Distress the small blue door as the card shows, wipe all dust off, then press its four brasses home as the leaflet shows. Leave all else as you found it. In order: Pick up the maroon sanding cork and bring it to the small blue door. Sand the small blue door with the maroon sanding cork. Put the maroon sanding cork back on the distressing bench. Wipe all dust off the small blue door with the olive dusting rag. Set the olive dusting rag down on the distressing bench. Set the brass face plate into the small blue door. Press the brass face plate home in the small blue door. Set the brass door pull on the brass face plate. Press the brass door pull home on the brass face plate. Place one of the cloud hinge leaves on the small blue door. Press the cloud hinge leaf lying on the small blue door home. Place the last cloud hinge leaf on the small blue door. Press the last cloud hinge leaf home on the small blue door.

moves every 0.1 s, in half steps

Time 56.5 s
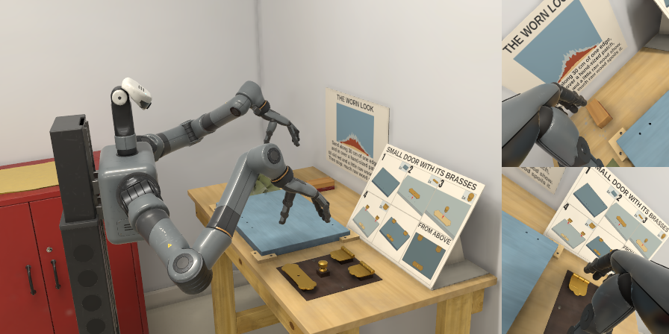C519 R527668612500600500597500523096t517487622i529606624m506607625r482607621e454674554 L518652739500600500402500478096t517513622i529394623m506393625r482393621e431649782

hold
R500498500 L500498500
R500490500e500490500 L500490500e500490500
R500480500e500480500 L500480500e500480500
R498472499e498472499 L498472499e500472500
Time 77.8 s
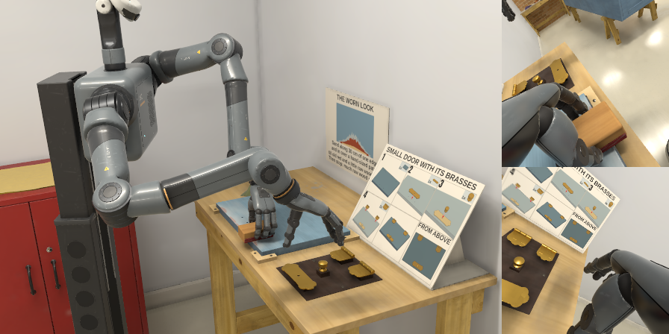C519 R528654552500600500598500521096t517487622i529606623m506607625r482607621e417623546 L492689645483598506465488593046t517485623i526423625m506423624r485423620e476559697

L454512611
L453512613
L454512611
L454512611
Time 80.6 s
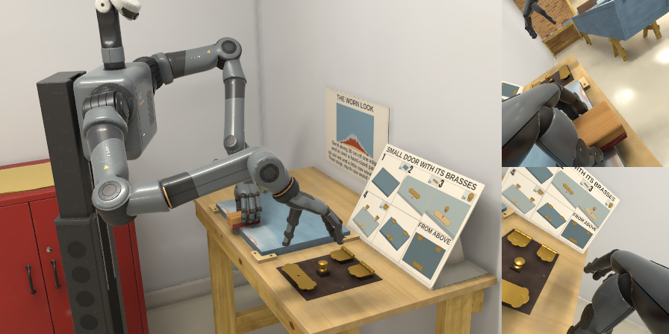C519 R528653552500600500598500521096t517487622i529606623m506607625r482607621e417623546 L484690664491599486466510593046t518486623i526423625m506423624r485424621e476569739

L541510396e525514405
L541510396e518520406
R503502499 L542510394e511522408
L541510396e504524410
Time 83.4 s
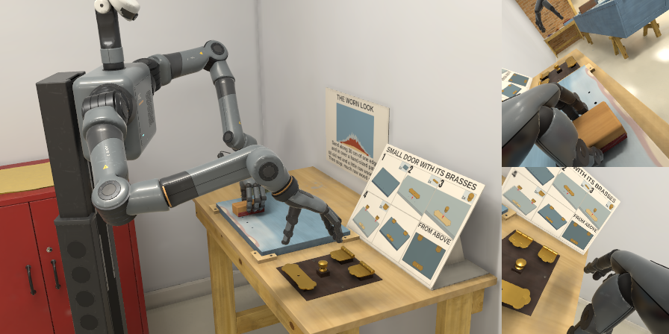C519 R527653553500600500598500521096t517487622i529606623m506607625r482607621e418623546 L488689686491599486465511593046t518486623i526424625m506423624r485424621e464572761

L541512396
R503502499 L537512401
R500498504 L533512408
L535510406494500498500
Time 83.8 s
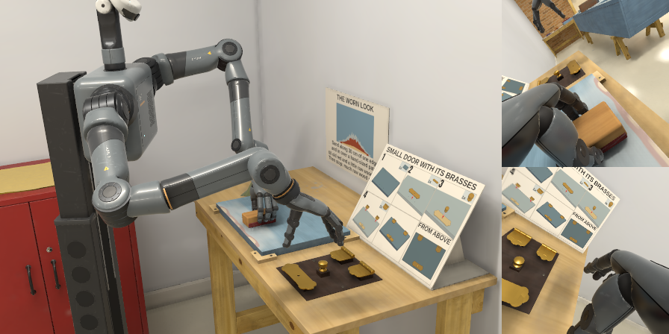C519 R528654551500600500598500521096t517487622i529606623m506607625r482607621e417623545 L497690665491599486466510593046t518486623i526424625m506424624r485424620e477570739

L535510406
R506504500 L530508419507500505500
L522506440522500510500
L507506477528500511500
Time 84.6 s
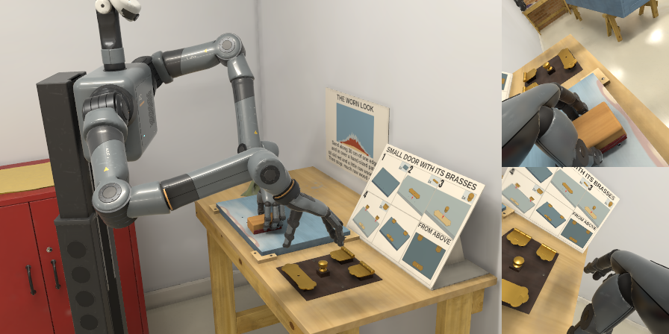C519 R528654551500600500598500521096t517487622i529606623m506607625r482607621e417623546 L499689658483598506465488593046t516486623i526424625m506423623r485424620e479562714

L458514606
L459514604
L457514603
L456514605
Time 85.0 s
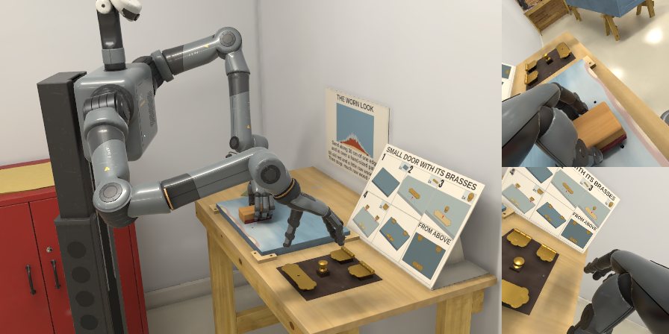C519 R528654552500600500598500521096t517487622i529606623m506607625r482607621e418623546 L493689675484599506465489593046t516486623i526424625m506423623r485423620e477558729

L457514603
L461510588493500502500e459526626
R501500503 L468508567480500497500e434552659
L483506545484500496500e443546613
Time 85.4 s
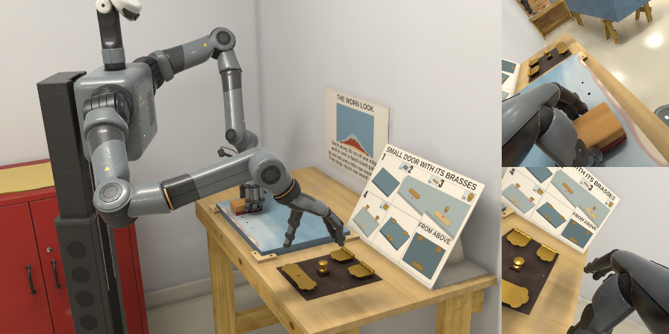C519 R528654551500600500598500521096t517487622i529606623m506607625r482607621e418623546 L485690693485599501465494593046t516486623i526424625m506423623r485423620e467563755

R499498502 L492504521494500498500
hold
hold
L503508480488500498500
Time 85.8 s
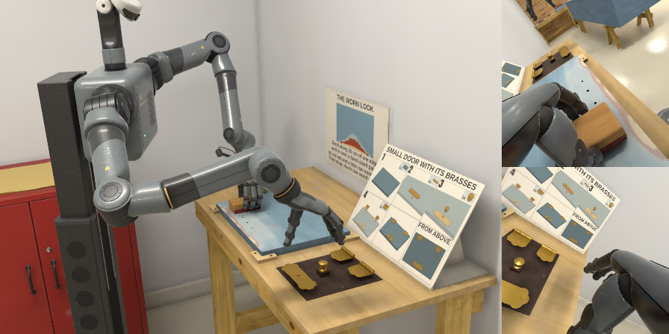C519 R528654552500600500598500521096t517487622i529606623m506607625r482607621e418623546 L484690696487599496465500594046t516486623i526424625m506423623r485423621e463565761

L510512467478500492500
L521510455481500493500
L533514425489500496500
L542514398
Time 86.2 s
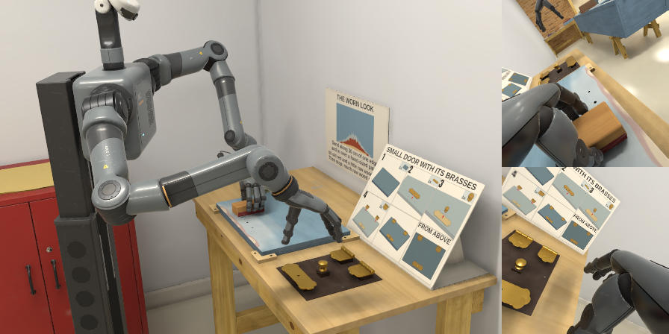C519 R527653553500600499598500521096t517487622i529606623m506607625r482607621e418623546 L488690687491599485465511593046t517487623i526424625m506424623r485424621e464573762

L542514394
L536514398
L533512406
L534506408
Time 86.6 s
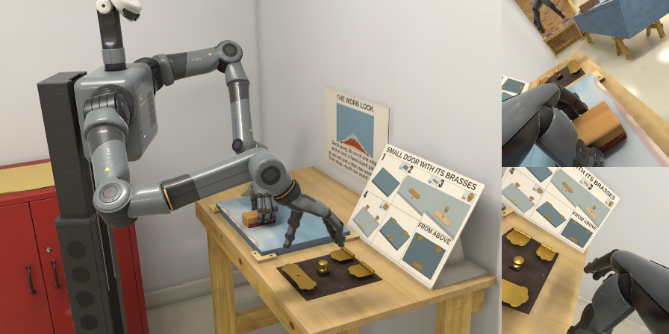C519 R528654551500600500598500521096t517487622i529606623m506607625r482607621e417623546 L496690666491599486465510593047t517487623i526424625m506424624r485424620e476572741

L536506405
R505504498 L533504412507500503500
L525502433522500508500
R501504496 L509502471530500511500
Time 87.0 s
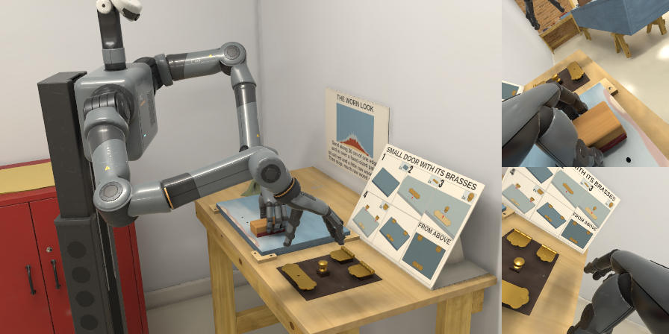C519 R528654552500600500598500521096t517487622i529606623m506607625r482607621e418623546 L502690651489599490465505594047t517487623i526424625m506424623r485424620e480570719

L492508516531500514500
R499498504 L475510561522500510500
R502498507 L463514593
L460516607
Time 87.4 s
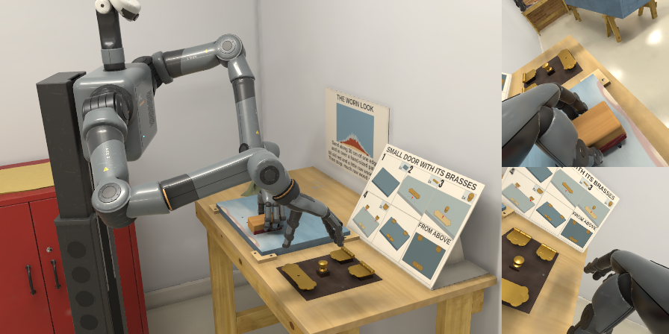C519 R528654551500600500598500521096t517487622i529606623m506607625r482607621e417623546 L500689657483598506466488593047t517486623i526423625m506423623r485423620e479563714

R504500506500498500500 L457514608
L455514607
L456516605
R500498500 L456516605
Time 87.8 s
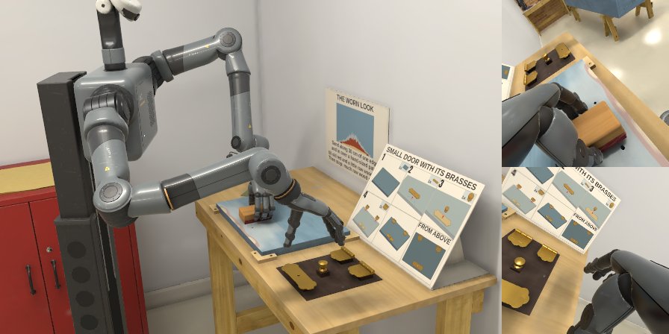C519 R528654552500600500598500522096t517487622i529606623m506607625r482607621e418623546 L492689677483598506465489593047t517486623i526423625m506423623r485423620e477559730

L454514605
L459512592494500500500
R501500503 L467510571481500495500
R499500502 L491510535475500493500
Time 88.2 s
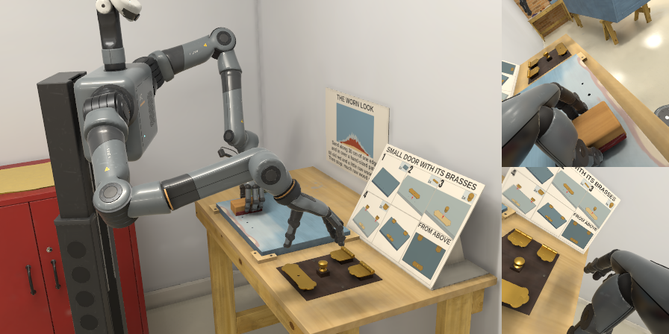C519 R528654551500600500598500522096t517487622i529606623m506607625r482607621e418623546 L484690693486599498466497594047t516486623i526423625m506423623r485423620e467563754

R499498502 L516512504475500493500e426602613
L534510483479498492500e446594570
R504504495500502500500 L544508450
L545506419497500497500
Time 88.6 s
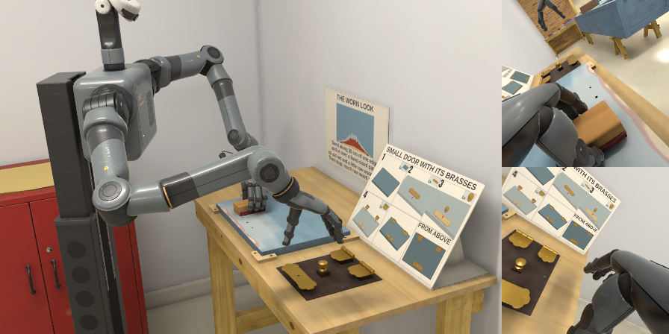C519 R528653553500600500598500522096t517487622i529606623m506607625r482607621e418623546 L489690690491598485465511593047t518487623i526423625m506423623r485424620e458578768

R505506493 L544506401
L539506401
R500500500 L537506403
R500500504 L536506405
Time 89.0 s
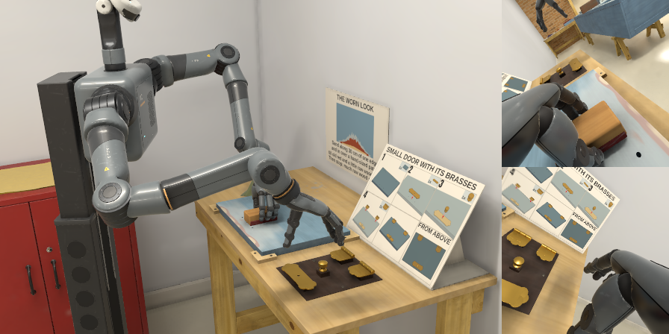C519 R528654551500600500598500521096t517487622i529606623m506607625r482607621e417623545 L498691670491598485466511593047t518487623i526423625m506423623r485424620e473575747

L538506403
R504502500 L537504407502498501500
L530502421512500507500
L518500447524500509500
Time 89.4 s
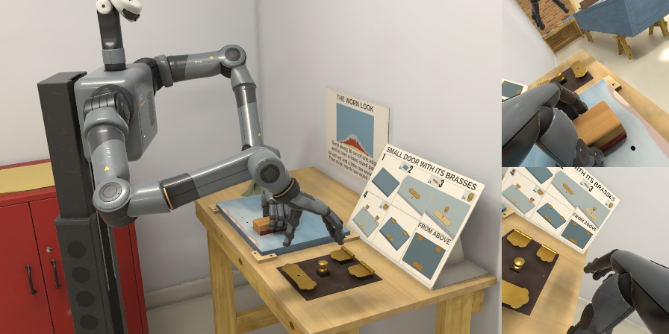C519 R528654552500600500598500521096t517487622i529606623m506607625r482607621e417623545 L505690652489599489465506594047t518487623i526423625m506423623r485424620e480573726

R501502498 L502504490530500511500
L487508529528500511500
R501500503 L471512570519500507500
L463514599
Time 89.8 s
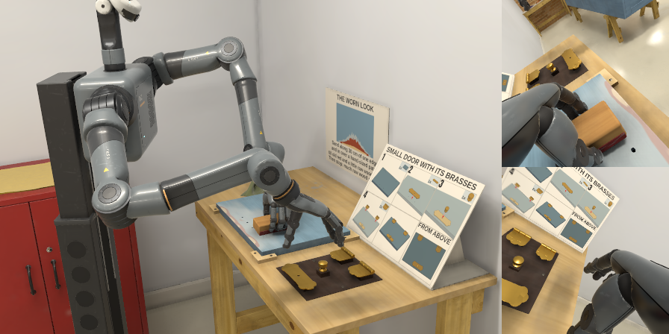C519 R528654551500600500598500521096t517487622i529606623m506607625r482607621e417623545 L504690655483598506466488593047t517486623i526423625m506423623r485423620e480565715

R504498508 L459514610
R504498508 L456514612
L456514605
L457514603
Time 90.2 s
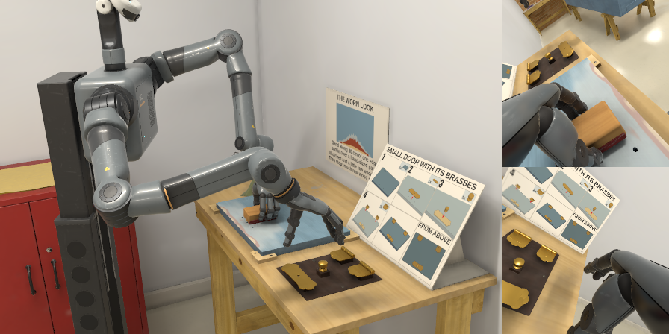C519 R528654552500600500598500521096t517487622i529606623m506607625r482607621e418624546 L496690676484599506465489593047t517486623i526423625m506423623r485423621e477560730

L458514602
R500500500 L458514595500500504500
R500500500 L462512578487500500500
L473510556476500495500
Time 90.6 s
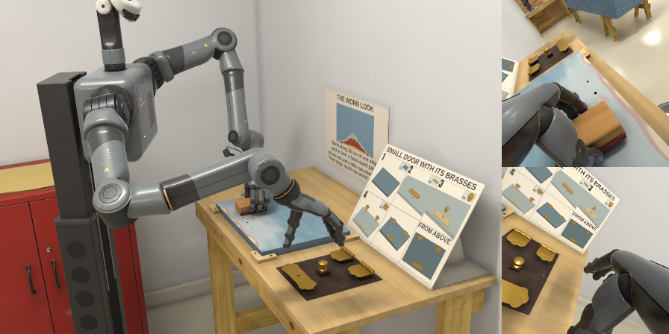C519 R528654551500600500598500521096t517487622i529606623m506607625r482607621e417624546 L488690692485599501466494594047t517486623i526423625m506423623r485423620e469563752

R500498504 L490512520471500491500e417594629
L509512486476498491500e445590573
L525508445485498494500e507548498
L536506415
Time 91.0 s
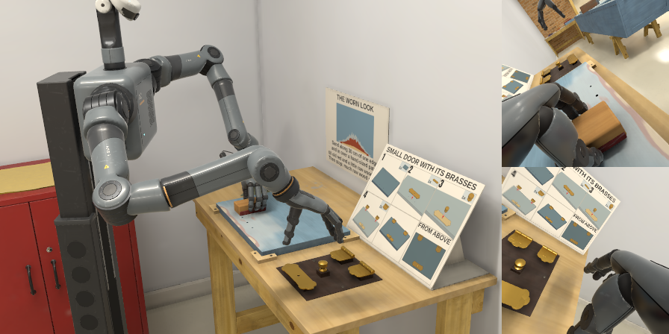C519 R528653553500600500598500522096t517487622i529606623m506607625r482607621e418623546 L488691693491598485465511593047t517487623i526423625m506423623r485423620e458578768

R505508491 L544506395
L542506398
R500500500 L538506405
R500498504 L534506408
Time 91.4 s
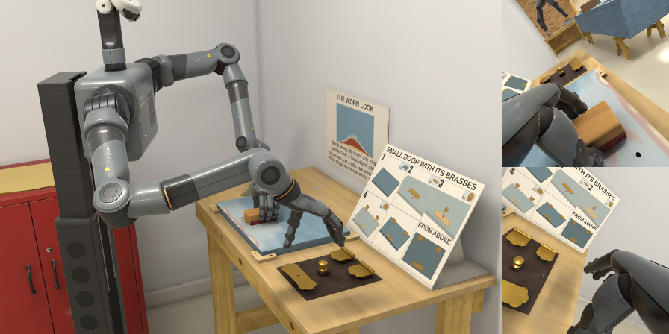C519 R528654551500600500598500521096t517487622i529606623m506607625r482607621e417623546 L498691670491598485465511593047t517487623i526423625m506423624r485423621e473575748

L536506405
L538504405500500500500
L530502419511500504500
L520500446524500509500
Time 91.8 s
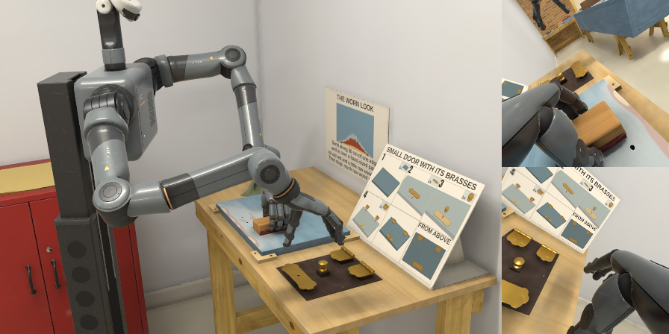C519 R528654552500600500598500521096t517487622i529606623m506607625r482607621e417623546 L505691652489599489465507593047t517487623i526423625m506423623r485424620e480573727

R500500500 L503504486530500511500
L488508526530500511500
R501500503 L473512567
L462514597509500505500
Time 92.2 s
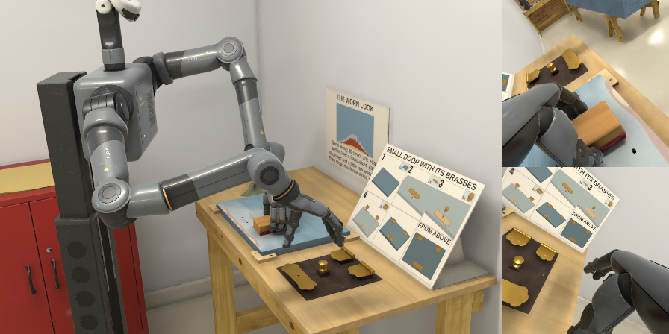C519 R528654551500600500598500521096t517487622i529606623m506607625r482607621e417623545 L504690654483598506465488593047t517486623i526423625m506423623r485423620e480565715

R504498508 L459514610
L458514612
R503500503 L455514607
R502500501 L455514603
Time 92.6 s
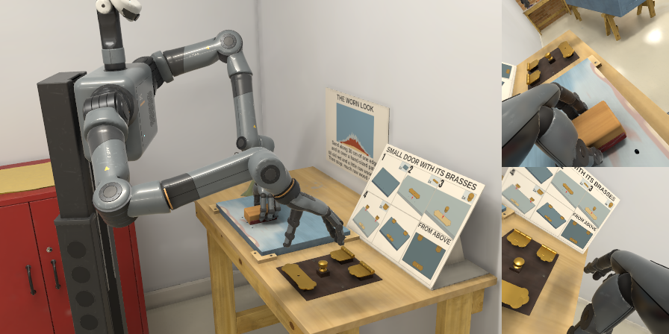C519 R528654552500600500598500521096t517487622i529606623m506607625r482607621e418623546 L496690675483598506465489593047t517486623i526423625m506423623r485423620e477561730

L456514601
L458514600501500503500
R499500502 L463512582490500498500
L472508564481500495500
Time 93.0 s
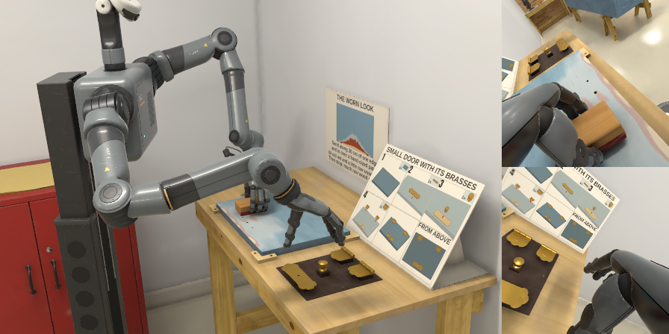C519 R528654551500600500598500521096t517487622i529606623m506607625r482607621e417623546 L488690693485599502465493593047t517486623i526423625m506423623r485423621e469562751

R499498502 L485506539487500495500
L495504519
hold
hold
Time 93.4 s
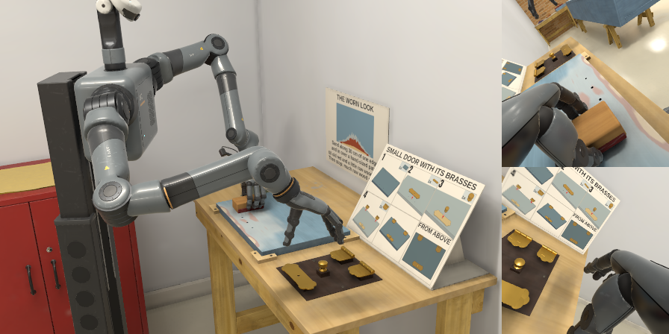C519 R528654552500600500598500521096t517487622i529606623m506607625r482607621e417623546 L487690698487599496465500594047t516487623i526423625m506423624r485423621e462567763

L495508479486500497500
R501500503 L497510458475500493500
L509508441481500493500
L528506419
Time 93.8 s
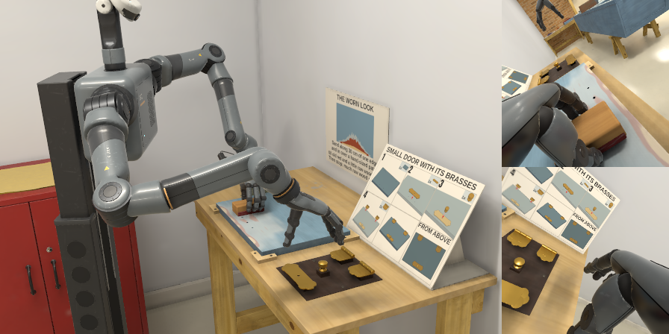C519 R528653552500600500598500521096t517487622i529606623m506607625r482607621e417623546 L487690690491598485465511593047t516487623i526423625m506423624r485423621e459576767

L540506400
L541506398e564500404
L537506403e550506412
L536506405496500499500e543508409
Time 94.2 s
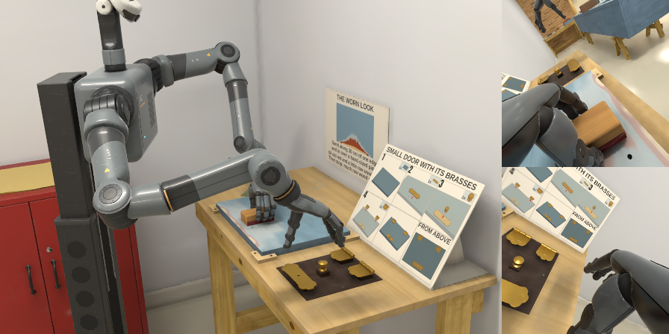C519 R528654551500600500598500521096t517487622i529606623m506607625r482607621e417623546 L495691670491599486465510593047t517487623i526423625m506423624r485423621e474573747

L538506405e534516415
L536504409500500500500e526512414
L532502416511500504500
L521498439522500508500
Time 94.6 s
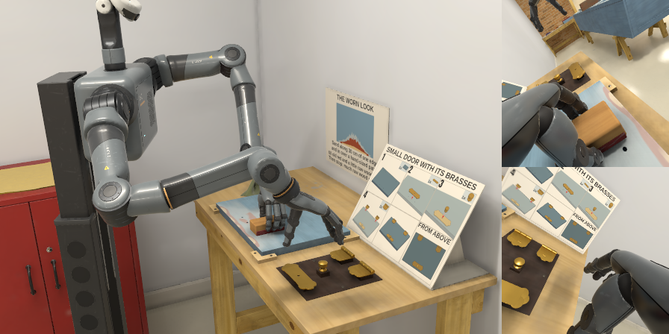C519 R528654552500600500598500521096t517487622i529606623m506607625r482607621e417623546 L503691652489599489465507594047t517487623i526423625m506423624r485423621e480572725

L504502482530500511500
L490508526530500511500
R500498506 L475510567521498508500
R504498508 L464512595
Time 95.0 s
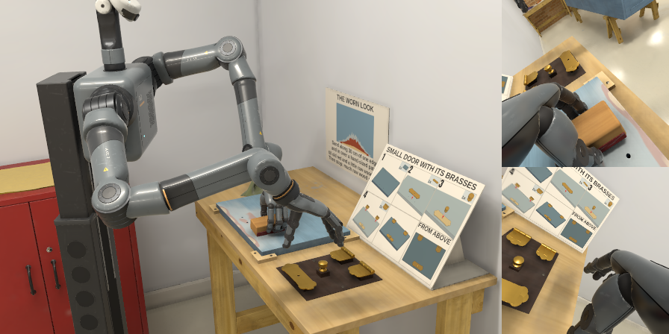C519 R528654551500600500598500521096t517487622i529606623m506607625r482607621e417623545 L502690653483598506465488593047t517486623i526423625m506423624r485423621e480564712

L460514607
L459514609
L456514605
L454514605
